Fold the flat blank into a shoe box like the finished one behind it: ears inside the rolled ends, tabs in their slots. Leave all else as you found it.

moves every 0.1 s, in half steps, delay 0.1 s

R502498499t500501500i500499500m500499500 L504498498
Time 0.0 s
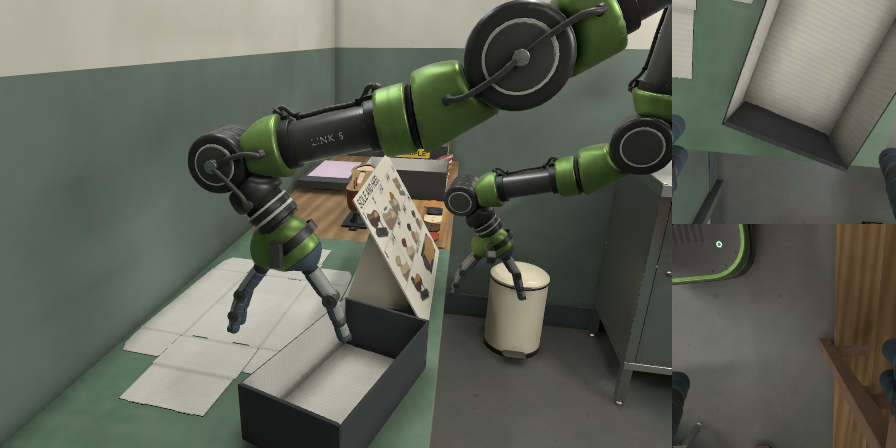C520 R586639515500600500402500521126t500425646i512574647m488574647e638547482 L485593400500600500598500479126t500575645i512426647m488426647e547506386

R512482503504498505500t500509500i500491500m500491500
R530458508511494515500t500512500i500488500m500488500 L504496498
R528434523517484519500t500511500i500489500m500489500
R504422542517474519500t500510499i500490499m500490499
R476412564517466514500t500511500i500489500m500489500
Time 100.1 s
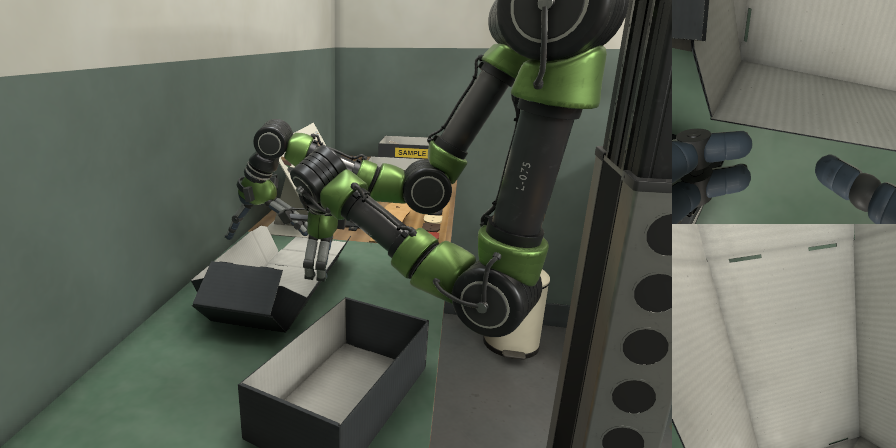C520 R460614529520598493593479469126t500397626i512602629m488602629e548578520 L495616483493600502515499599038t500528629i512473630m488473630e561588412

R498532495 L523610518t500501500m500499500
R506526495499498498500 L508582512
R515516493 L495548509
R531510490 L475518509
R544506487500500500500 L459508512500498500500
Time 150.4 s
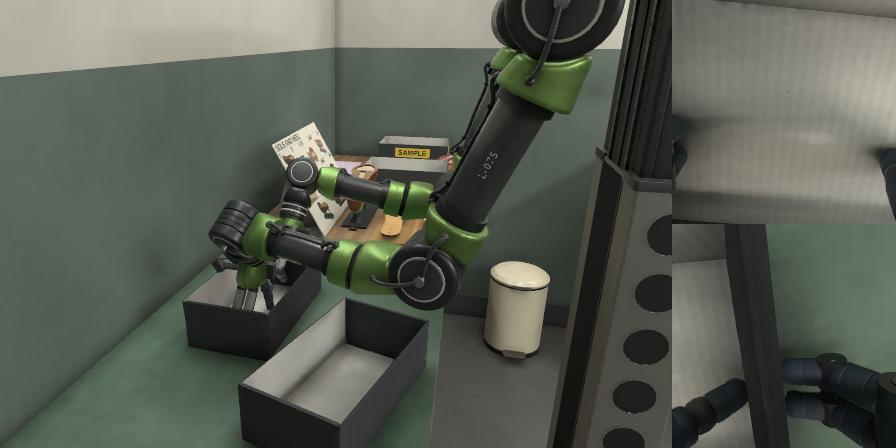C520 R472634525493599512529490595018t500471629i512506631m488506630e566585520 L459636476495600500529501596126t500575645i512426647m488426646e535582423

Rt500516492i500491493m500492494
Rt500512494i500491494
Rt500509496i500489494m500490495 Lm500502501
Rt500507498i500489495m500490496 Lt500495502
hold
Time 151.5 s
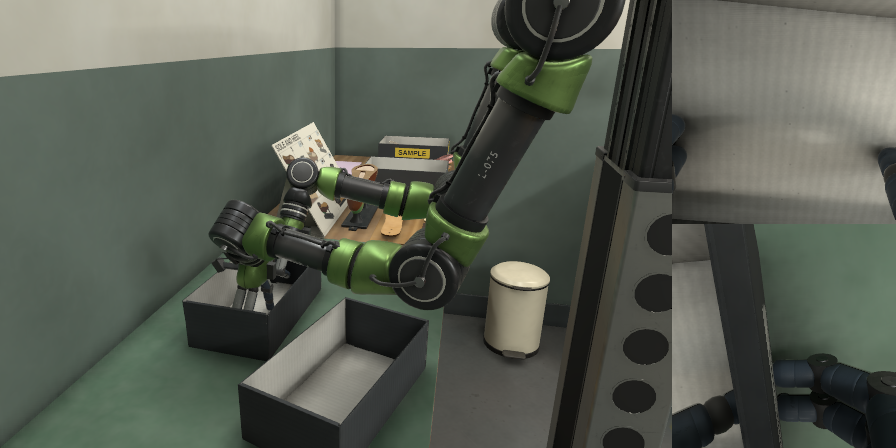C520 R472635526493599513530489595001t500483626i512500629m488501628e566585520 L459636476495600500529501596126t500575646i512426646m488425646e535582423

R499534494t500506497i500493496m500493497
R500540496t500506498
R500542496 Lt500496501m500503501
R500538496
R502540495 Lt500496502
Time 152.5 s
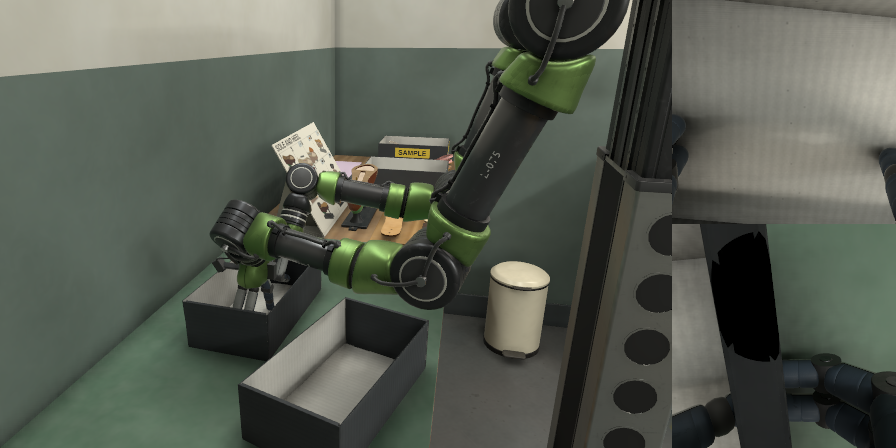C520 R472638526493599514530489595001t500485624i512502629m488502629e565584520 L460636476495600500528501596126t500575645i512426646m488426647e535582423

R503514497t500501500i500497499m500498499
R503506497t500499500i500501500m500501500
R501500497t500498500i500502500m500502500
R501496497t500497500i500503500m500503500
R501490497500500500500t500496500i500503500m500503500 L503512497
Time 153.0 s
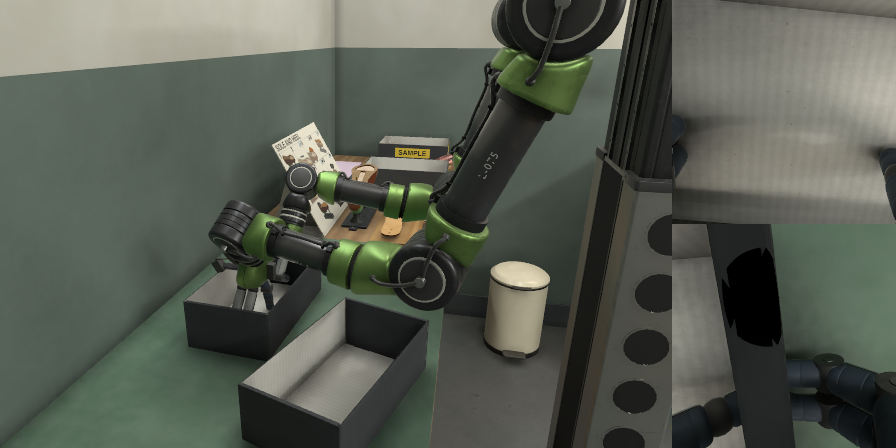C520 R472637525493599514530489595004t500483624i512504629m488504629e565585520 L459636476495600500529501596126t500576645i512426646m488426646e535582423

R502470495496500500500t500486505i500517500m500517500 L504500498
R501446493489498500500t500478517i500524503m500523503 L504484498t500495502m500502501
R501418493483498501500t500481519i500528509m500528509 L504456498
R501398497481498502500t500491511i500519508m500519508 L504428498496500502500m500499500
R503388503483500501500t500496501i500511505m500511505 L504404498499500503500t500501499
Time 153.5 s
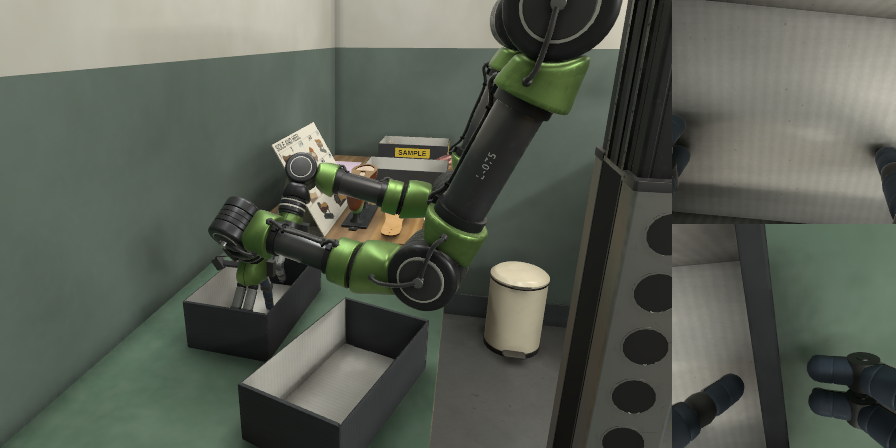C520 R471630524493599509529493595047t500462639i512527633m488526633e565585521 L459634476496600499528503596126t500572647i512426646m488428647e535582423

R508390512485498500500t500501495 L504390498502500504500t500503498
R511404530487498501500t500501495 L503378497506500504500t500504498
R513418544489498500500m500501500 L502378495506500504500
R513448538494500501500 L503412497
L501454497
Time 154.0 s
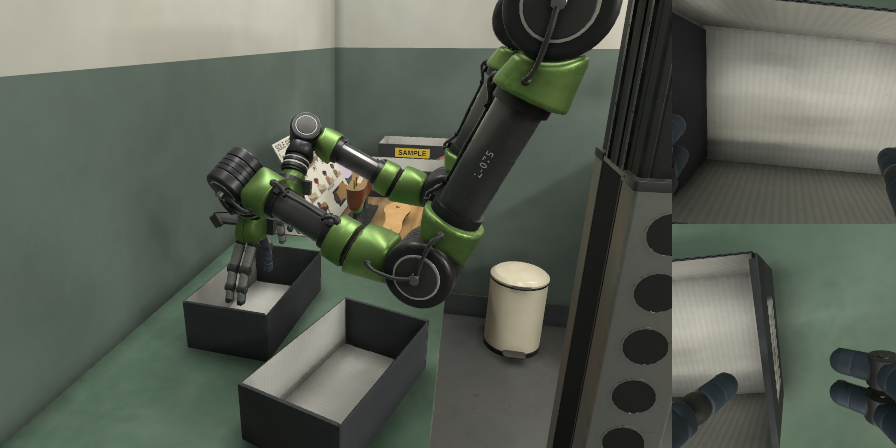C520 R473608528492600498528505596059t500461638i512537638m488537638e561583525 L460610476493600501528501596126t500575645i512426646m488426647e533581424

R505492506 L502486499
hold
hold
hold
hold
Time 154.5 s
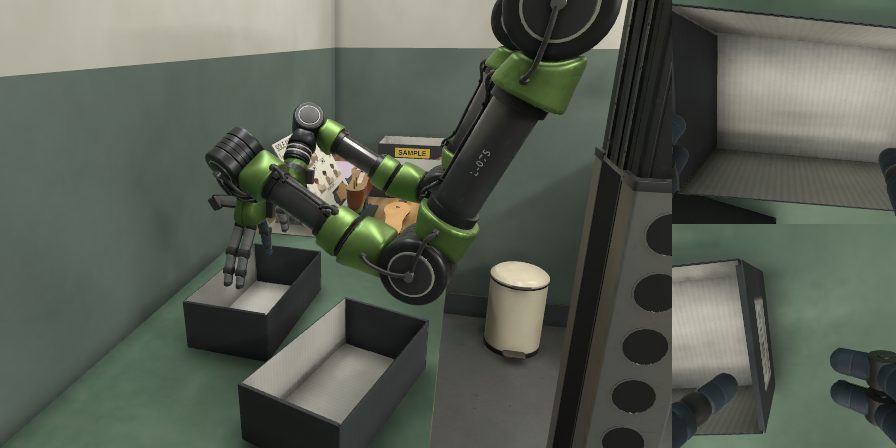C520 R474604531492600496528506596059t500461637i512537638m488537638e560582526 L460604476493600501528501596126t500575645i512426646m488426647e532580424

hold
R503500497
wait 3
R502500499
Rt500495503i500505503m500505503
Rt500483508i500517508m500517508
Rt500473509i500526509m500526509
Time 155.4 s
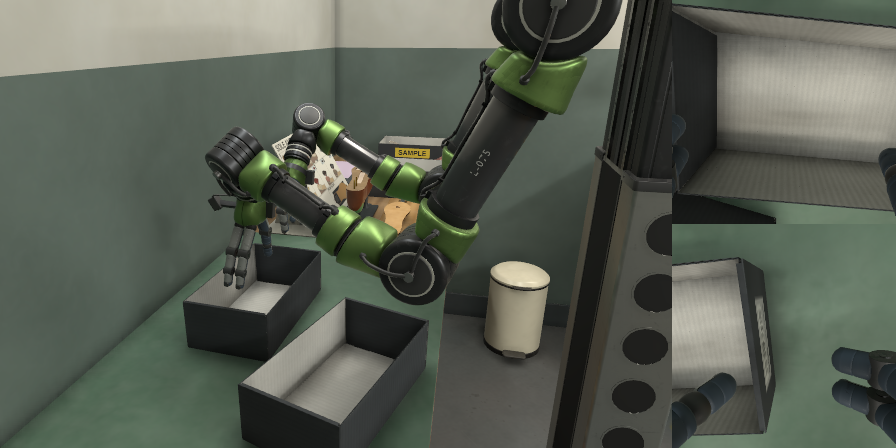C520 R474605531492600496528506596065t500458639i512540640m488540640e560583526 L460605476493600501528501596126t500575645i512426646m488426647e532580424

Rt500473506i500525506m500525506
Ri500520501m500520501
Rt500489499
hold
hold
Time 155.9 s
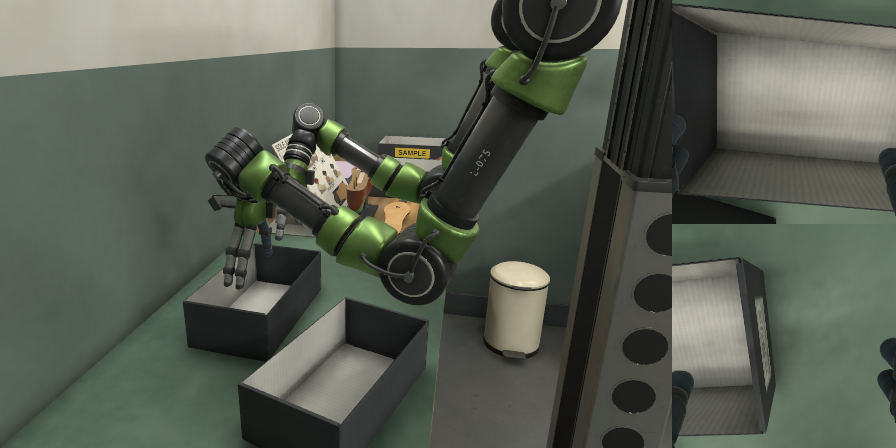C520 R474605531492600496528506596126t500425646i512574647m488574647e560583526 L460605475493600501528501596126t500575645i512426646m488426647e532580424

R460478509515474528500t500504500i500496500m500496500 L481486471500494504500
R418456517527446556500t500512500i500488500m500488500 L459474444497490508500
R387434518541424576500i500489500m500488500 L445468422494484511500
R383426509544418579500t500510499i500490499m500489499 L442470414493484510500
R389418497547416580500t500510499i500490499m500489499 L444476411492484510500
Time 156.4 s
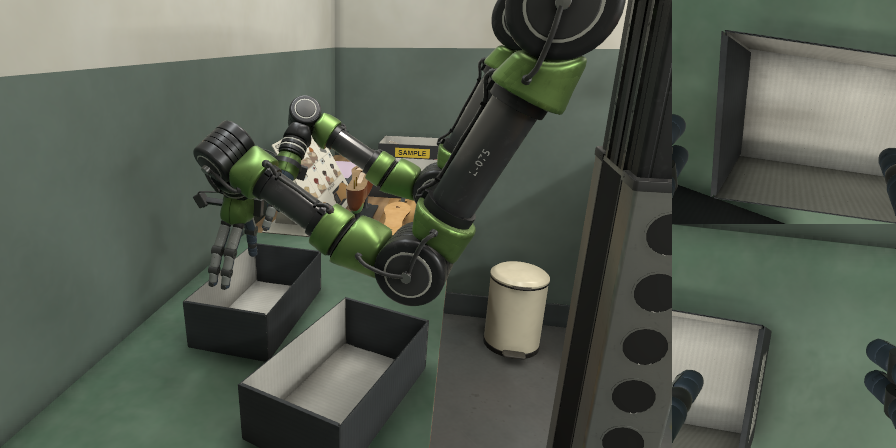C520 R457596534456590505492490599107t500437646i512561647m488560647e555581526 L452600465488599498521504598126t500575645i512426646m488426647e529580422

R396412488549416579500t500511500i500489500m500489500 L448476409492484510500
R408408476552416575500t500511500i500488500m500487500 L452480408492484510500
R419408466553414575500t500512500i500488500m500487500 L456482408492484510500
R434410455554414572500t500511500i500488500m500488500 L459486404492484510500
R447416447556414571500t500511500i500488500m500488500 L461488404489484509500
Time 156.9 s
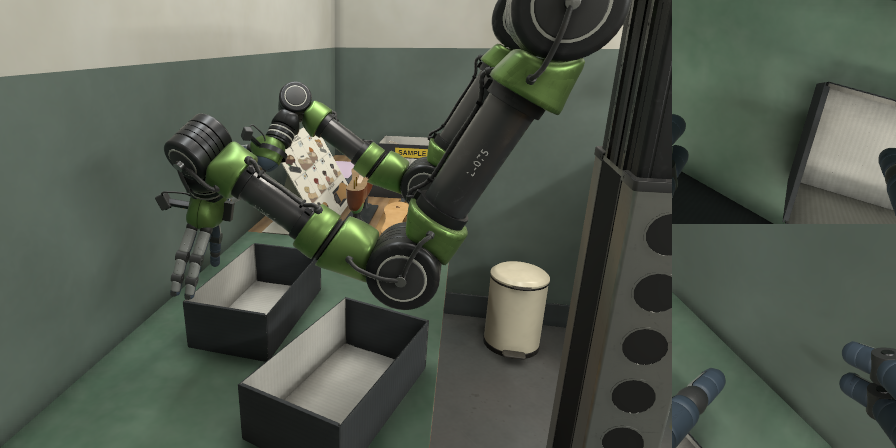C520 R436576529415552490456441567072t500454646i512544647m488542646e549578527 L441596445481598491509511599126t500575645i512426646m488426647e525579417

R462422440559414568500t500512500i500488500m500488500 L464490402489484509500
R476432436561412567500t500512500i500489500m500495500 L468492400489484509500
R488442435564412563500t500505500i500495500m500495500 L472494399489484509500
R501454434565412561500i500499500m500499500 L475496397488484508500
R511468438567412560500t500506498i500496499m500494499 L480498397488484508500
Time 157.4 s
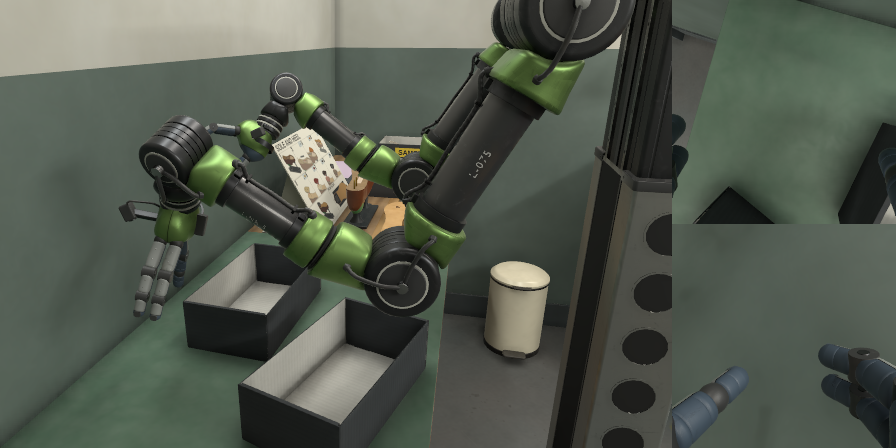C520 R430562516415524453467406510048t500467646i512532647m488532647e545576527 L434595425477596482497518598126t500575645i512426646m488426647e524578412

R520480443568412557500t500503500i500498500m500498500 L482500396490486507500
R526496451569412555500t500506499i500495500m500496500 L486502397488486508500
R530506460572414553500t500499501i500500501m500500501 L490504395487486506500
R534520474574414552500i500501500 L494506395487484506500
R535530484575414549500m500501500 L498508393487484506500
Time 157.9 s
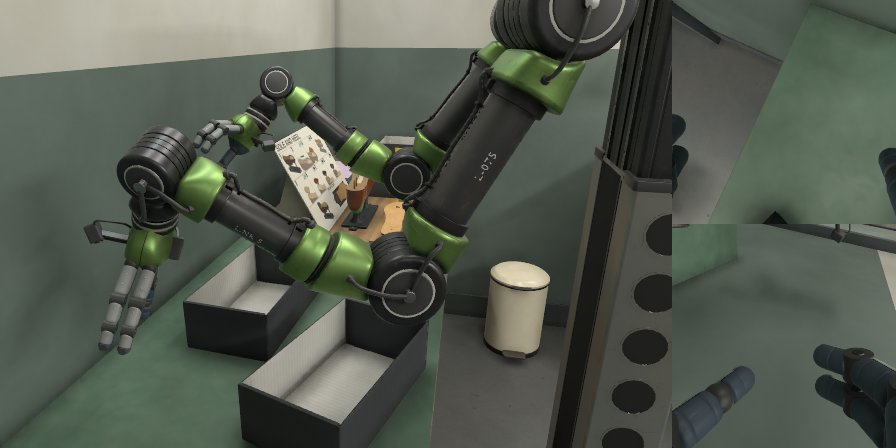C520 R435560503452532418526416452042t500470646i512529647m488529647e539572526 L430596400475592470484527595126t500575645i512426646m488426647e523578405

R533540500578414546500t500499500 L501510394487484506500
R528546514579414543500 L504512393486486504500
R522550530583414542500 L507516394488486503500
R517552543582416540500 L511518394488486503500
R508552556585416538500 L516524394486486504500
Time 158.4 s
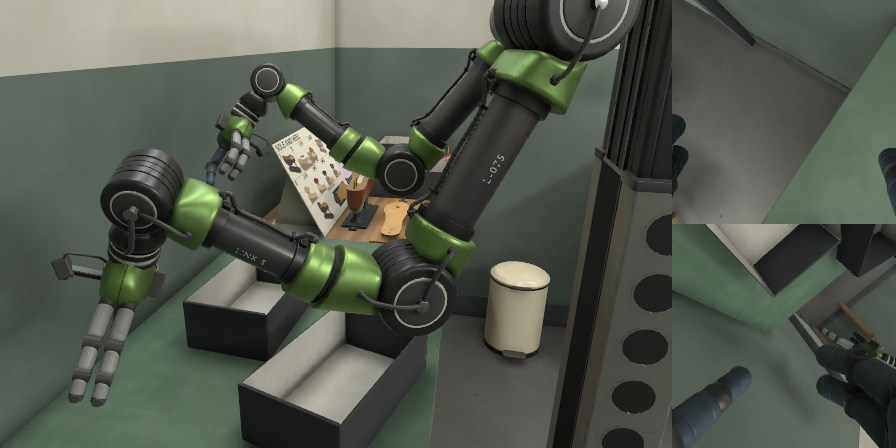C520 R441571507488570429580465452043t500469646i512530646m488529647e536570525 L430599376476588460473534590126t500575645i512426646m488426647e525579400

R502550563581422534500 L519526401486486502500
R498534549559444524500 L515520432
L509508465
L503500492498498501500
hold
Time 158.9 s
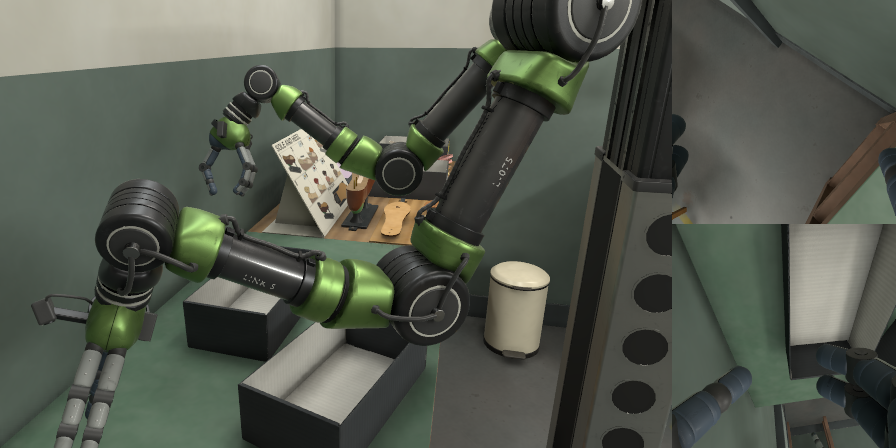C520 R441579516496590458597493477043t500469646i512530646m488529647e535570524 L432603363478586453468539586126t500575645i512426646m488426647e527579397

L503498501
hold
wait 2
R503498503
hold
hold
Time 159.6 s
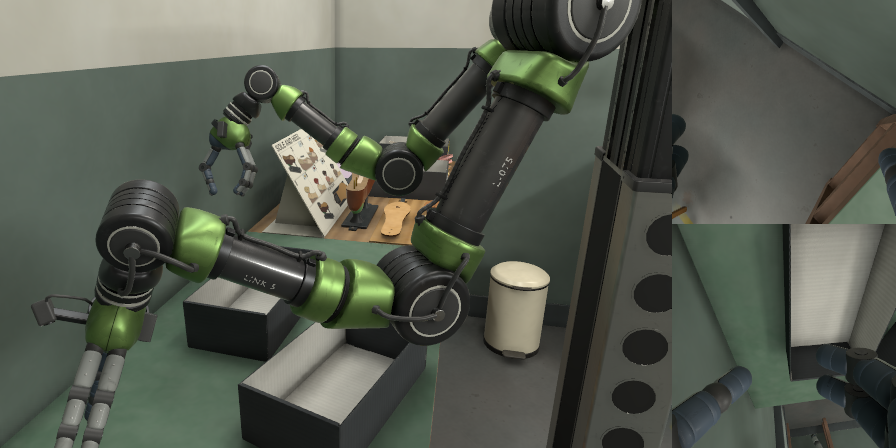C520 R441579516496590458597493477043t500469646i512530646m488529647e535570524 L432603363479586453467539586126t500575645i512426646m488426647e527579397

hold
L503496501
R503488501e500488500 L503488501e498488501
R503474501e500472500 L503474501e498472501
R503454501e498456501 L501454502e497456499
R503440501e496446500 L503440501e495448498
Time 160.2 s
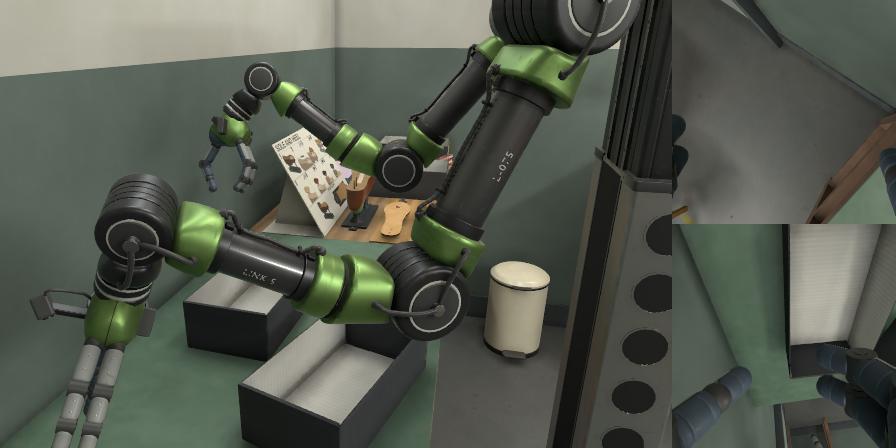C520 R441575516496590457597493477043t500469646i512530646m488529647e535566525 L432599363479585453467539586126t500575645i512426646m488426647e527576397

R504436500e494444501 L503434501e493446499
R503442501e496446500 L503440501e496446500
R503448501e498448501 L503446501e497448499
R503450501e498448501 L503450501e498448501
R503448501e498448501 L503450501e498448501
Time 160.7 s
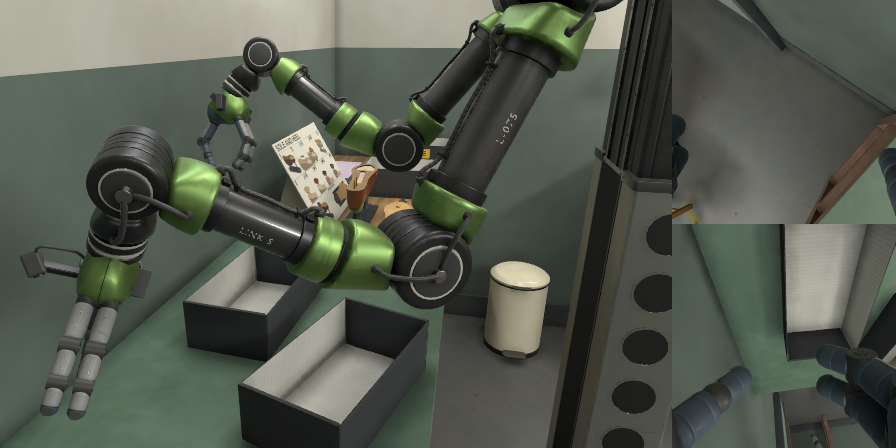C520 R441563516496590457597493477043t500469646i512530646m488529647e534555525 L432586363478586453467539586126t500575645i512426646m488426647e527564397

R503456501e502450499 L503456501e500448500
R503470501e504462500 L503470501e501460502
hold
hold
hold
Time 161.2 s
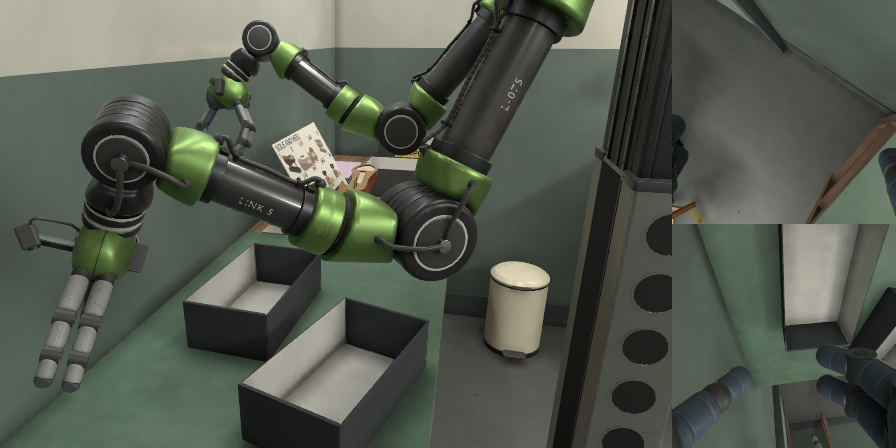C520 R441557516496590457597493477043t500469646i512530646m488529647e535548525 L432581363479586453467539586126t500575645i512426646m488426647e528557397

hold
hold
hold
B499496499
B498487499
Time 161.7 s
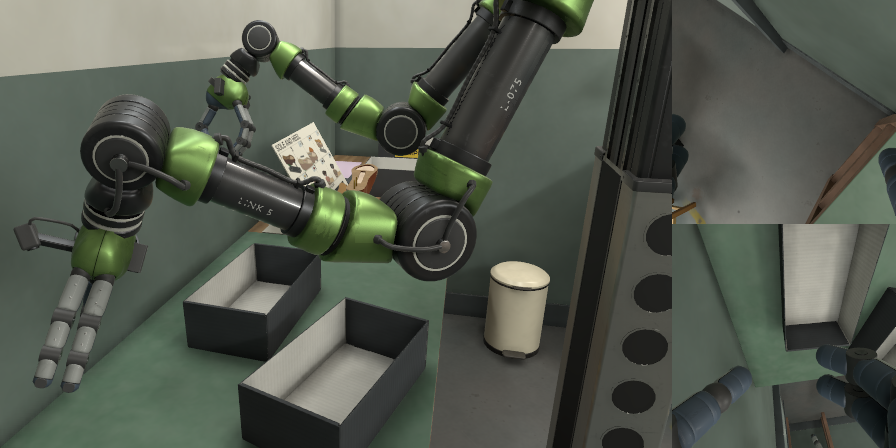C520 R441557516496590457597493477043t500469646i512530646m488529647e535548525 L432581363479586453467539586126t500575645i512426646m488426647e527557397

B497474500
B495462500
B494452499
B493444499
B492438499
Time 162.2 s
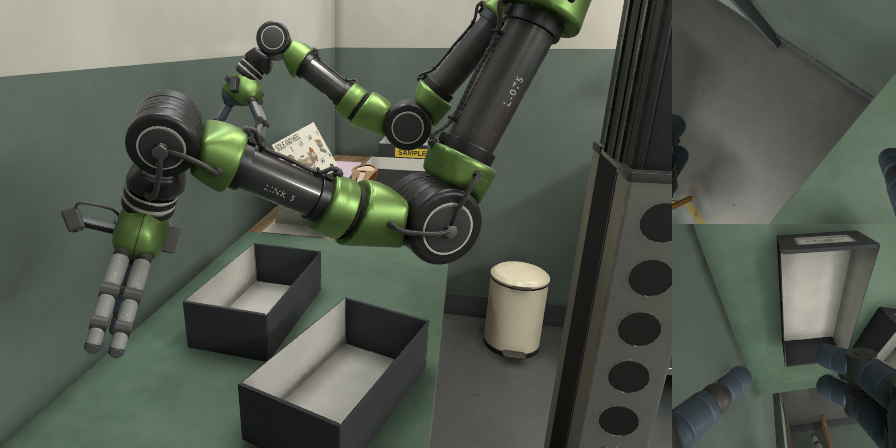C520 R448557533496590458597493477043t500469646i512530646m488529647e541548539 L438581380478586453467539586126t500575645i512426646m488426647e533557411

B491435499
B491434499
B492436499
B492440499
B493447499
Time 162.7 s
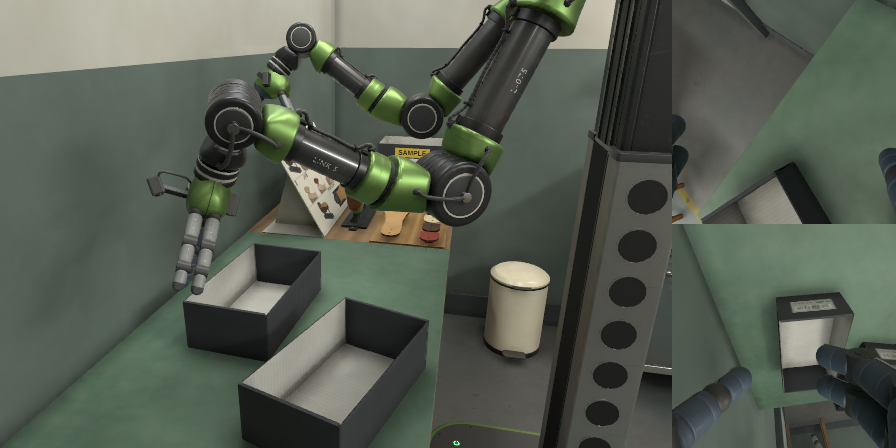C520 R460557566496590457597493476043t500469646i512530646m488529647e553548571 L450581413478585453468539586126t500575645i512426646m488426647e544557443

B494455499
B495465499
B497476500
B499489500
B500493500
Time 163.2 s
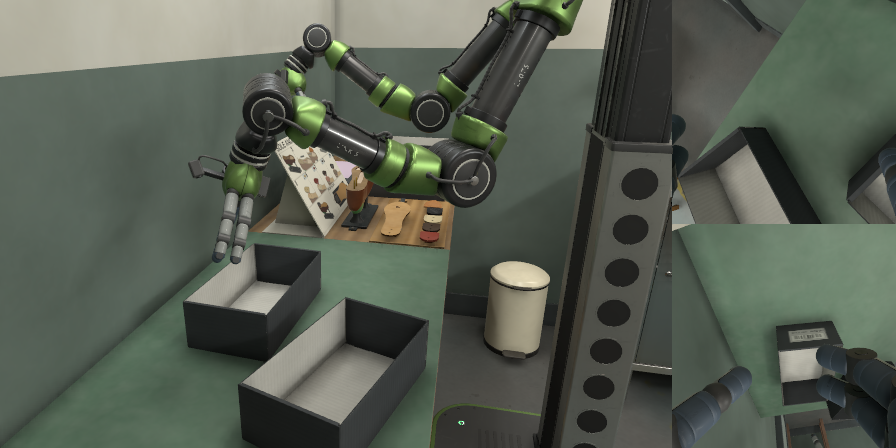C520 R468557586496590457597493476043t500469646i512530646m488529647e561548592 L457580432478585453468540586126t500575645i512426646m488426647e552557464

B500487500
B500474500
B500461500
B499450500
B499442500
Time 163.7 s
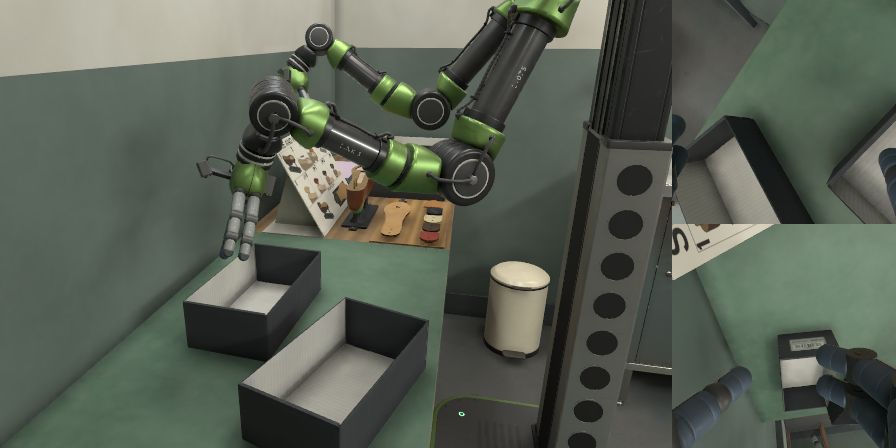C520 R471557599496591458597493476043t500469646i512530646m488529647e565548607 L460581445478586453468539586126t500575645i512426646m488426647e556557480

B499438499
B500435500
B500435500
B500436500
B499441500
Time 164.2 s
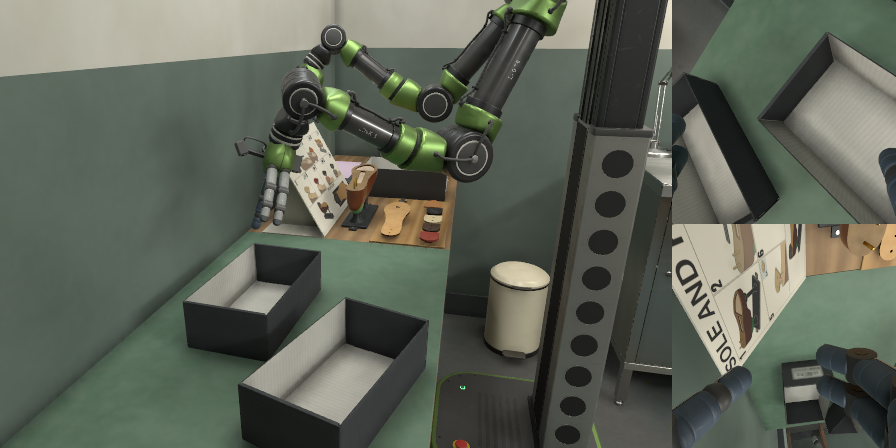C520 R478557629496590457597493476043t500469646i512530646m488529647e571548633 L467581476478586453468539586126t500575645i512426646m488426647e562557506

B499447500
R504498500 B499455499
B500465499
B500477500
B500489501
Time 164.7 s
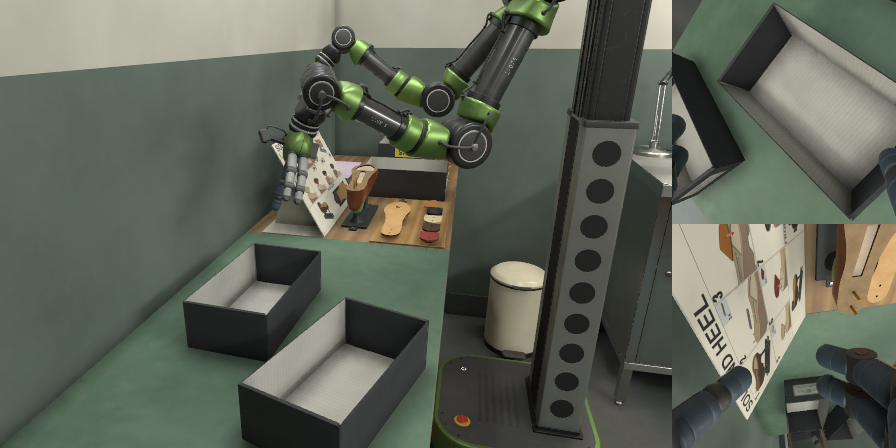C520 R485557655496590457597493476043t500469646i512530646m488529647e578548661 L474580502478585453468540586126t500575645i512426646m488426647e569557534

hold
hold
hold
hold
hold
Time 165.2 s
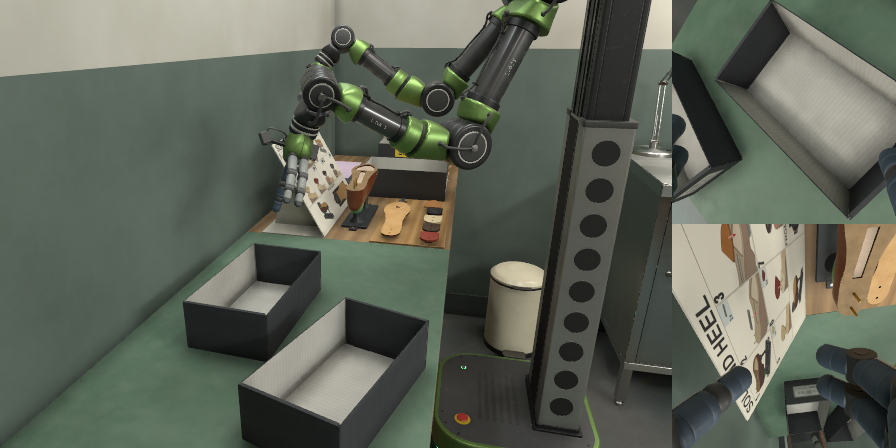C520 R484557653496591458597493476043t500469646i512530646m488529647e578548661 L474581500478586453468539586126t500575645i512426646m488426647e569557534

R474504516 L521494444496494502500
R446510520 L541492378495488502500
R428514521499500498500 L569492317491480504500
R435516516 L588492296491478504500
R453520512498500496500 L609492290488476503500
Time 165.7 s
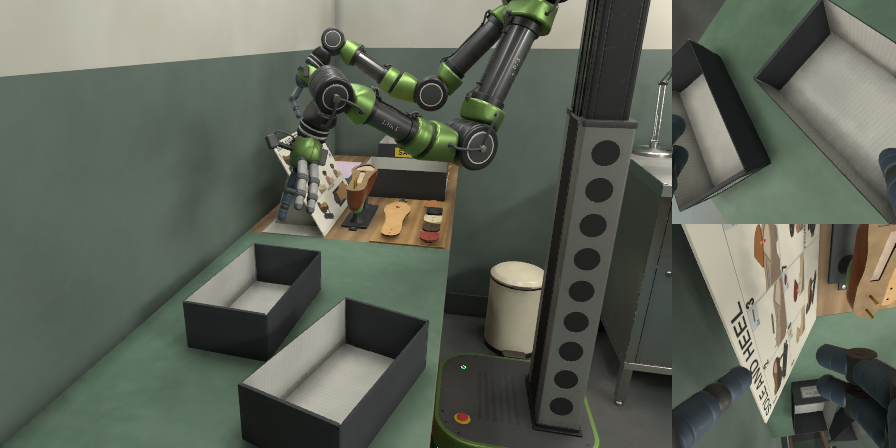C520 R476559657497590457597492476043t500469646i512530646m488529647e573544663 L481580480480584449461541582126t500575645i512426646m488426647e571557530

R470522511498500496500 L626488294487476501500
R481526511498498496500 L643486306486478502500
R486532508499498494500 L651486320487478499500
R492536506499500492500 L654488340487478499500
R495536502499500492500 L645490364488480499500
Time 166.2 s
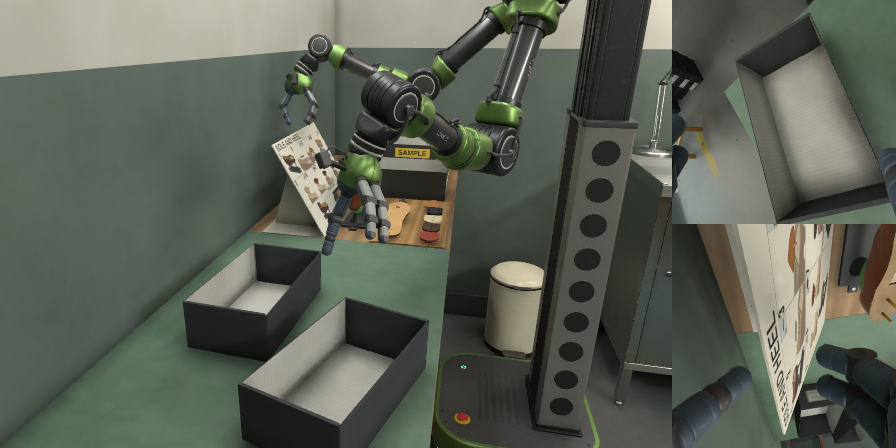C520 R469566659502590456597487477043t500469646i512530646m488529647e567538665 L513578434490578439446548570126t500575645i512426646m488426647e581557516

R496526502 L603492412493486499500
R501512502499500498500 L554494458
hold
L503498501
hold
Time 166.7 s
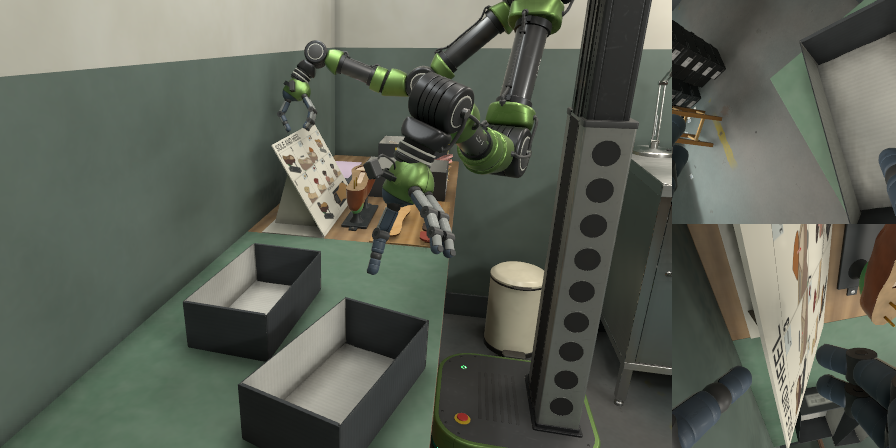C520 R468569659504589455596485477043t500469646i512530646m488529647e566537665 L525577422494576436443550565126t500575645i512426646m488426647e585557512

hold
hold
R502498499
R502498499
hold
hold
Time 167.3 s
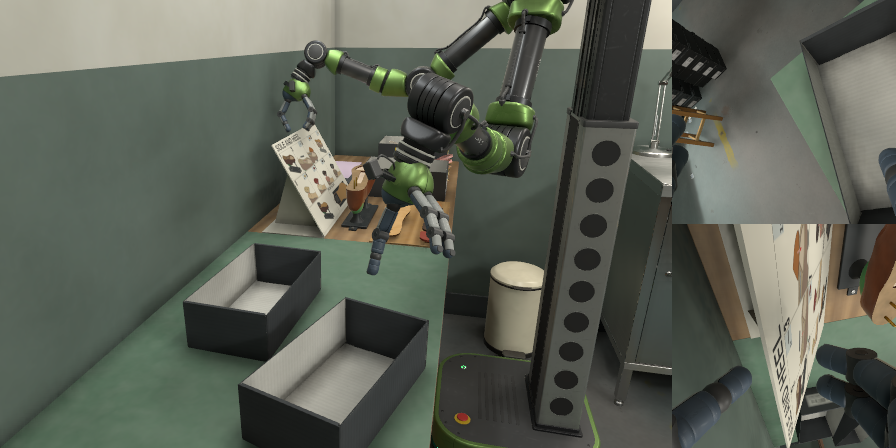C520 R468569659504589455596485477043t500469646i512530646m488529647e566537665 L525577422494576436443550565126t500575645i512426646m488426647e585557512

R503498501
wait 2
R503520501497500484500t500505500i500495500m500495500
R504540500493500470500
R504550500491500465500t500505500i500495500m500495500
R507544501492500468500t500505500i500495500m500495500
R505528502495500480500t500505500i500495500m500495500
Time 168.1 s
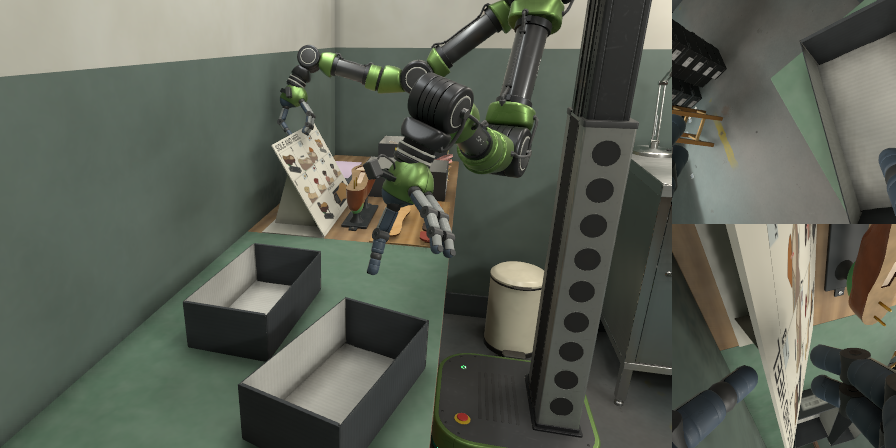C520 R469574658515587453593471478034t500474646i512526646m488525646e561531666 L525577422494576436443550565126t500575645i512426646m488426647e585557512

Rt500505500i500495500m500495500
Rt500505500i500495500m500495500
Rt500505500i500495500m500495500
Rt500505500i500495500m500495500
Rt500505500i500495500m500495500
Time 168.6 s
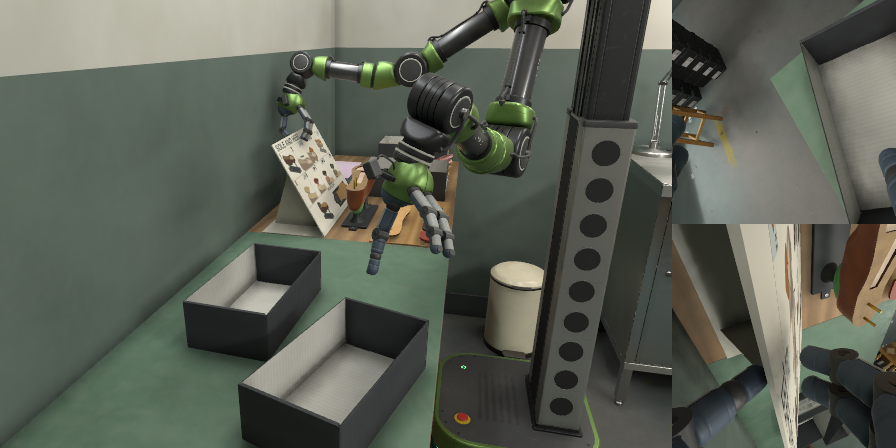C520 R469578658523584451590463479018t500482646i512518646m488517647e558526667 L525577422494576436443550565126t500575645i512426646m488426647e585557512

Rt500505500i500495500m500495500
Rt500505500i500495500m500495500
Rt500505500i500495500m500495500
Rt500505500i500495500m500495500
Rt500505500i500495500m500495500
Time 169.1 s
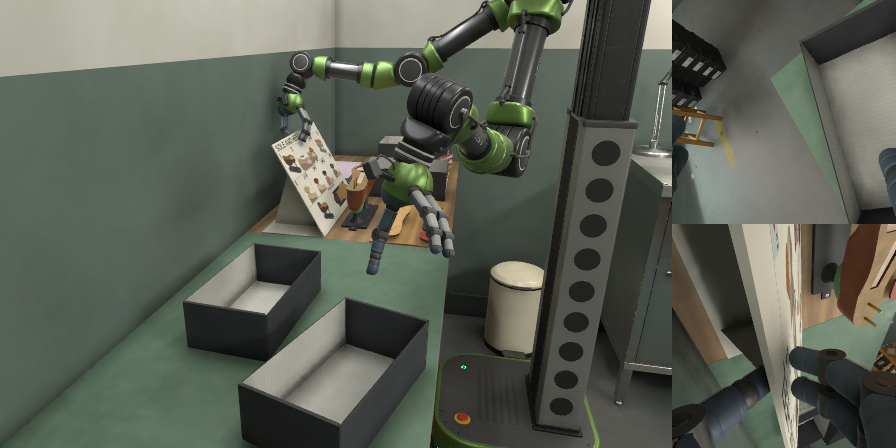C520 R469578658523584451590463479004t500489646i512511647m488510647e558526667 L525577422494576436443550565126t500575645i512426646m488426647e585557512

R507498501t500501500i500495500m500495500
R516492497501500502500t500504498i500497499m500498499
R529486496501500506500t500512494i500492496m500492496
R544478491502500510500t500520489i500487493m500488493
R556472488502500514500t500521488i500485492m500486493
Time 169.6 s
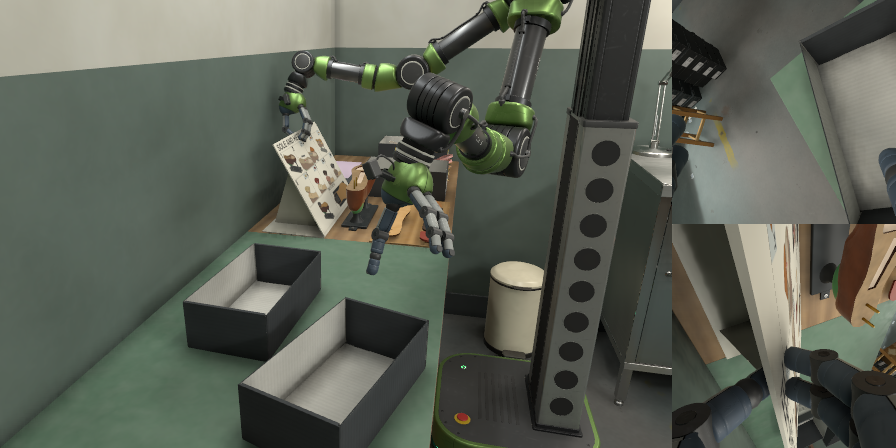C520 R471577658522585451591464479000t500491646i512508647m488507646e560529666 L525577422494576436443550565126t500575645i512426646m488426647e585557512

R564470486503500516500m500486493
R569470487503500516500
R569472487503500516500
R569476487503500516500t500519490
R560480488504500514500
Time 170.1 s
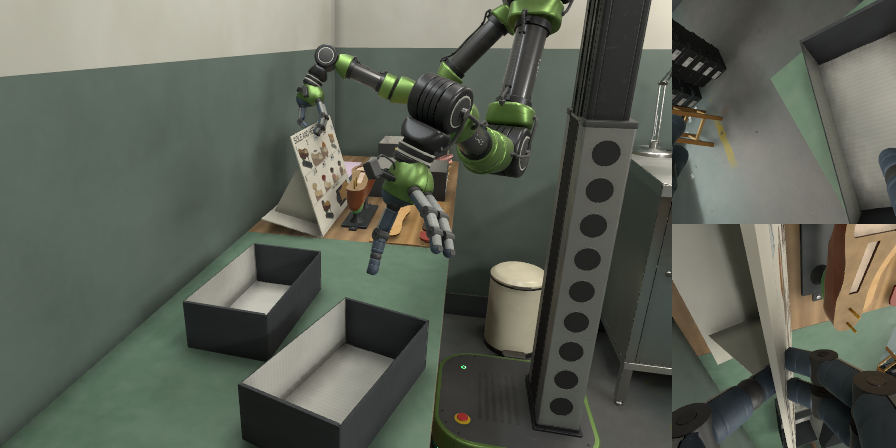C520 R484571655511588454595477477000t500493644i512507646m488507646e578547662 L525577422494576436443550565126t500575645i512426646m488426647e585557512

R548480489502500510500
R528476494
R509470496
R495464498
R488460497
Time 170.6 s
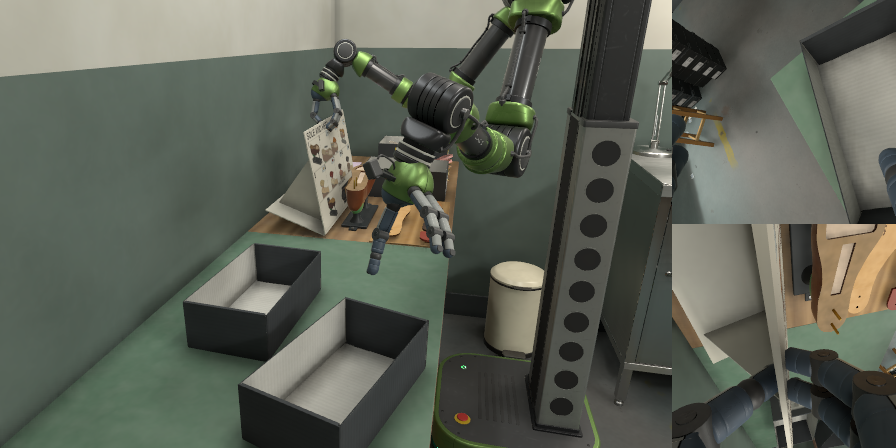C520 R491567653505589455596483477000t500493644i512507646m488507646e582550661 L525577422494576436443550565126t500575645i512426646m488426647e585557512

R488468499
hold
R503492501
hold
hold
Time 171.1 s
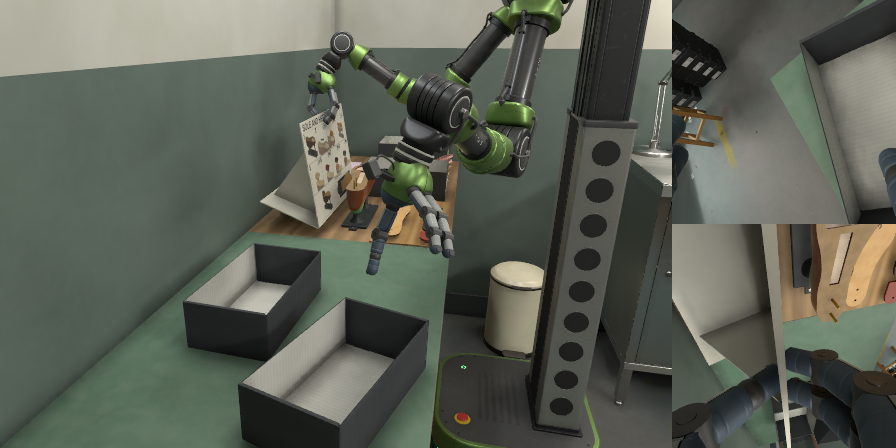C520 R489562652506589455596482477000t500493644i512507646m488507646e579549661 L525577422494576436443550565126t500575645i512426646m488426647e585557512

R491476480
R478456457
R470438434
R470438424
R472438414
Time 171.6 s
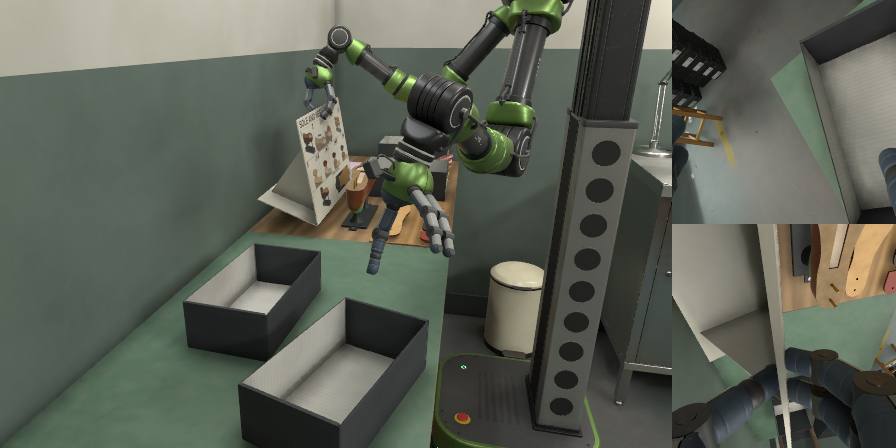C520 R486557646506589455596482477000t500493644i512507646m488507646e575546659 L525577422494576436443550565126t500575645i512426646m488426647e585557512

R473440407
R475442397 L503496503
R474446389
R474452384
R472460381
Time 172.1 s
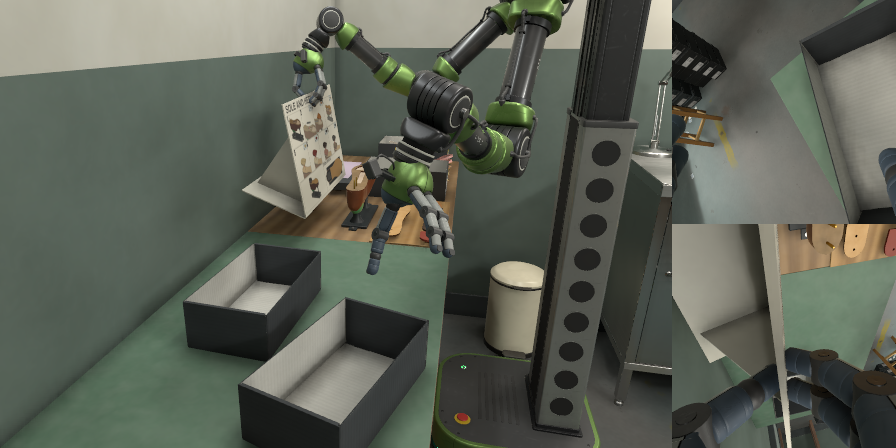C520 R480545625506589455596482477000t500493644i512507646m488507646e566538650 L525577422494576436443550565126t500575645i512426646m488426647e585557512

R475468382
R477476381
R478480383
R480484382
R482488383499500503500i500485492m500485492
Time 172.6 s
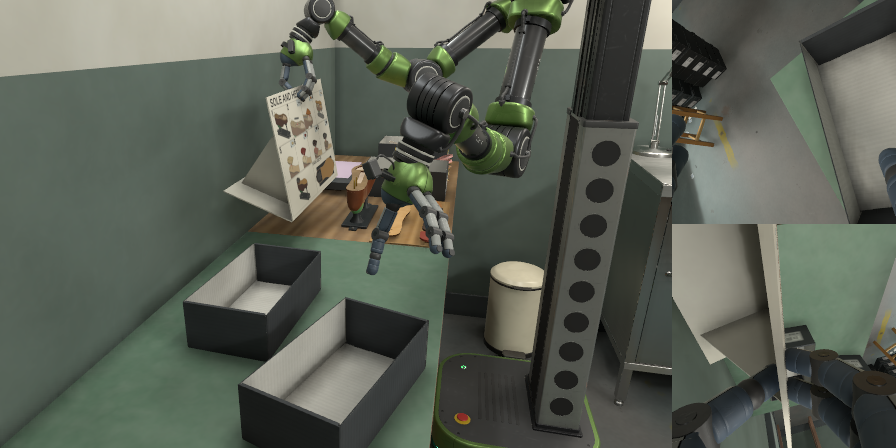C520 R474539599506589455596482477000t500493644i512507646m488507646e560529637 L525577422494576436443550565126t500575645i512426646m488426647e585557513

R488494380
R497496381
R506496381
R518494384
R531496389
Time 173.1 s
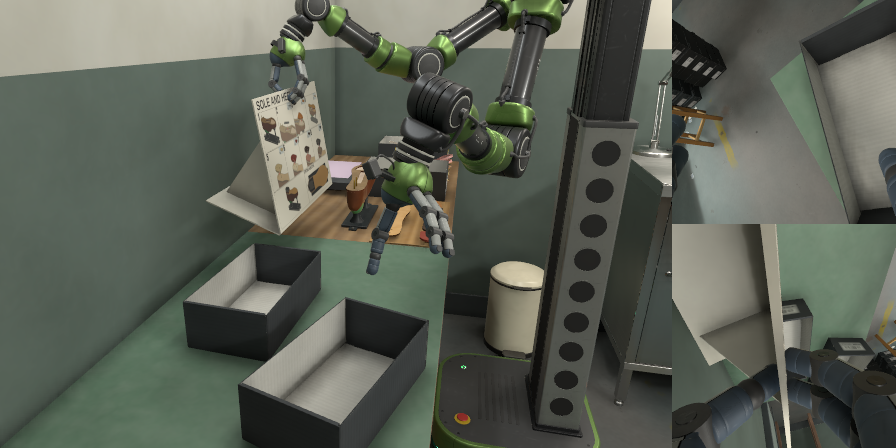C520 R471538570506589455596482477000t500493644i512507646m488507646e558519621 L525577422494576436443550565126t500575645i512426646m488426647e585557513

R546496398
R560496405
R572498412
R585502420
R595506433
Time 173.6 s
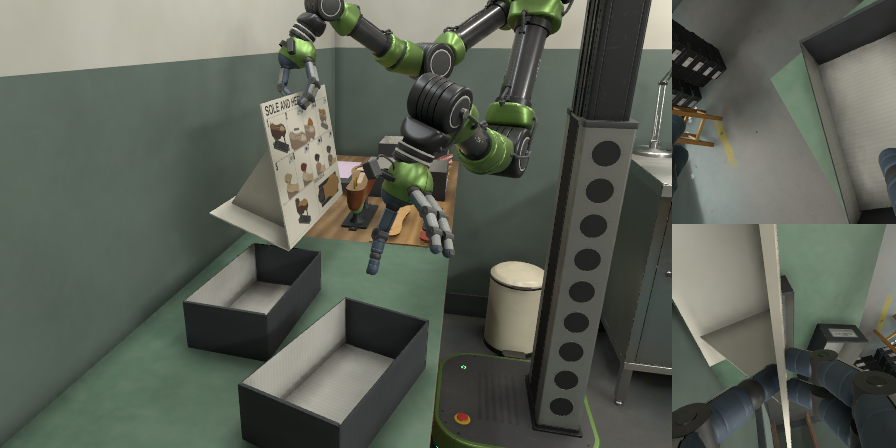C520 R481538548505589455596483477000t500493644i512507646m488507646e565520610 L525577422494576436443550565126t500575645i512426646m488426647e585557513

R604510444
R611518454
R614526461
R616536465
R614540466
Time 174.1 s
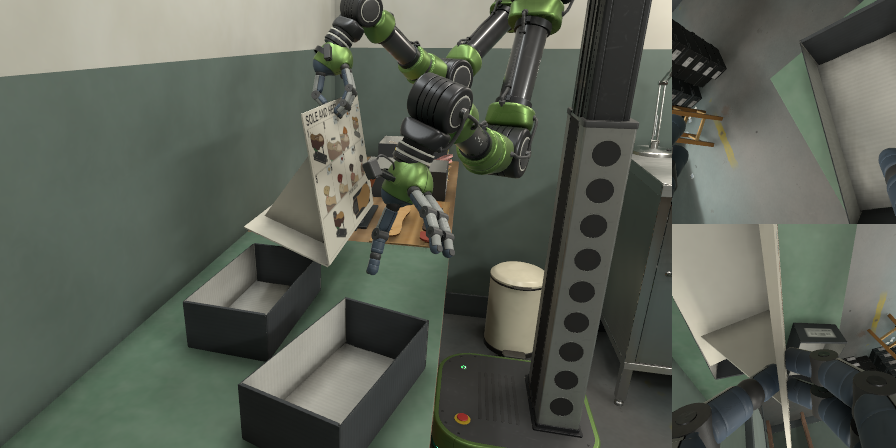C520 R501541537505589455596483477000t500493644i512507646m488506646e575530606 L525577422494576436443550565126t500575645i512426646m488426647e585557513

R615544468
R614544470
R612546476
R606546478
R593546482t500518491i500484492
